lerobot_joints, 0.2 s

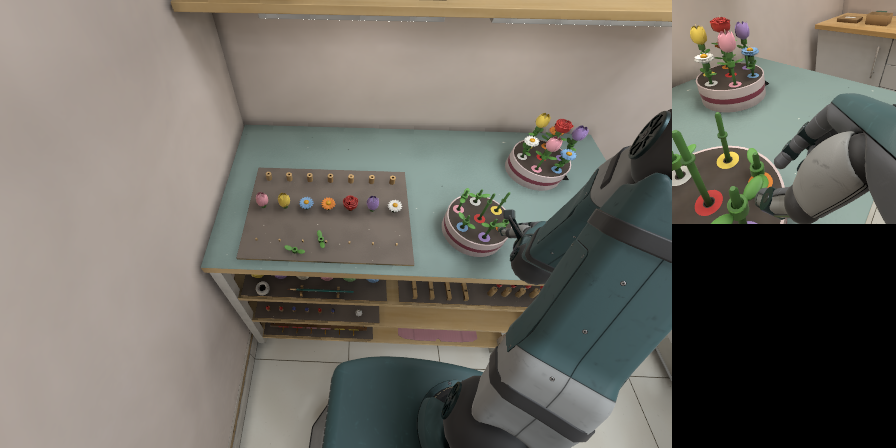R joints 26 30 139 -43 56, 517 -179 121, 61 26 -74, 39 -92 0, 13, tips 15 27 125, 15 66 126, 7 43 74. Torso joints 629. Camera 11 183 790, 56 8 -82, 14 -99 0
{"j1.pos": 25.7, "j2.pos": 30.0, "j3.pos": 139.1, "j4.pos": -42.6, "j5.pos": 56.1, "grip.pos": 13, "thumb_x.pos": 14.9, "thumb_y.pos": 27.0, "thumb_z.pos": 124.6, "index_x.pos": 15.1, "index_y.pos": 66.2, "index_z.pos": 125.7, "middle_x.pos": 6.7, "middle_y.pos": 43.2, "middle_z.pos": 74.1, "t1.pos": 629.2}

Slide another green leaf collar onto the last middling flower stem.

{"j1.pos": 25.6, "j2.pos": 26.4, "j3.pos": 139.9, "j4.pos": -39.7, "j5.pos": 56.2, "grip.pos": 14, "thumb_x.pos": 14.9, "thumb_y.pos": 26.6, "thumb_z.pos": 124.6, "index_x.pos": 15.0, "index_y.pos": 66.1, "index_z.pos": 125.7, "middle_x.pos": 6.6, "middle_y.pos": 43.2, "middle_z.pos": 73.7, "t1.pos": 629.3}
